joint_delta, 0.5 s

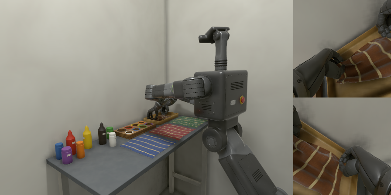R joints 52 19 -24 57 38 -64 -4, 669 -230 19, 0 9 -100, 97 23 2, 2, tips 18 46 117, 21 60 123, 4 67 123, -12 69 122, -28 71 110. L joints 83 -1 -106 59 51 -62 91, 615 -50 18, 4 -8 -100, -97 -22 -2, 2, tips 17 -46 118, 21 -59 123, 4 -67 123, -13 -68 122, -28 -70 110. Torso joints 323. Base. Camera -507 937 448, 77 -62 -16, -63 -77 -3

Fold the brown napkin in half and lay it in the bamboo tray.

R507494500481501514491524t497480508i500506503m500500502r500498500l500499500 L498497498491493504501504t499507504i500501501m500504501r500509500l500507500 B500500500
